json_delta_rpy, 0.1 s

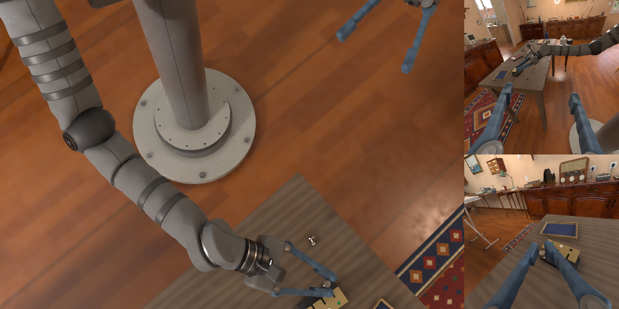R 742 71 65, 60 72 -35, 77 -64 0, 13. L 379 309 229, 50 -77 -39, -87 -43 -25, 124. Camera 651 -96 904, -26 11 -96, 38 92 0

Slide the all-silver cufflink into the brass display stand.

{"right": {"position": {"x": 2.9, "y": 0.5, "z": -0.2}, "grip": 0.09}}
